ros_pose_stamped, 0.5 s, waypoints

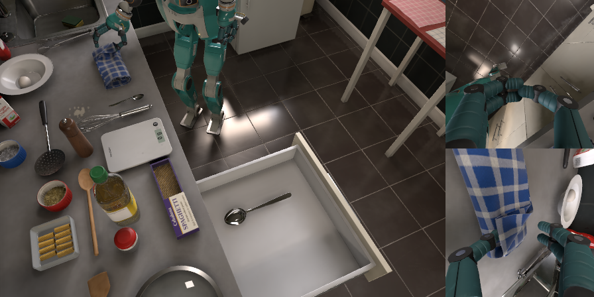R 461 -205 983, 41 -50 -76, 48 -59 65, 60, tips 0 -39 145, 12 38 147, -12 38 147. L 352 277 1036, 0 1 -100, 97 -23 0, 0, tips 0 6 128, 12 -3 130, -12 -3 130. Base. Camera 1309 571 1832, -51 -17 -84, -31 95 0
right_pose: {position: {x: 0.4613, y: -0.2050, z: 0.9828}, orientation: {x: 0.884, y: 0.315, z: 0.116, w: 0.326}}
right_gripper: {position: 0.0596}
right_thumb: {thumb_x: 0.0000, thumb_y: -0.0390, thumb_z: 0.1452}
right_index: {index_x: 0.0115, index_y: 0.0378, index_z: 0.1466}
right_middle: {middle_x: -0.0115, middle_y: 0.0376, middle_z: 0.1469}
left_pose: {position: {x: 0.3519, y: 0.2772, z: 1.0363}, orientation: {x: -0.785, y: -0.620, z: -0.003, w: 0.002}}
left_gripper: {position: 0.0000}
left_thumb: {thumb_x: 0.0000, thumb_y: 0.0061, thumb_z: 0.1284}
left_index: {index_x: 0.0115, index_y: -0.0029, index_z: 0.1301}
left_middle: {middle_x: -0.0115, middle_y: -0.0029, middle_z: 0.1302}
base: {forward: 0.0000, left: 0.0000, turn_left: 0.000}

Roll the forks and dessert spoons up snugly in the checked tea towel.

right_pose: {position: {x: 0.4659, y: -0.2529, z: 0.9914}, orientation: {x: 0.884, y: 0.315, z: 0.115, w: 0.326}}
right_gripper: {position: 0.0597}
right_index: {index_x: 0.0115, index_y: 0.0376, index_z: 0.1466}
right_middle: {middle_x: -0.0115, middle_y: 0.0380, middle_z: 0.1470}
left_thumb: {thumb_x: 0.0000, thumb_y: 0.0062, thumb_z: 0.1290}
left_index: {index_x: 0.0115, index_y: -0.0022, index_z: 0.1299}
left_middle: {middle_x: -0.0115, middle_y: -0.0023, middle_z: 0.1300}
base: {forward: 0.0001, left: 0.0000, turn_left: 0.000}
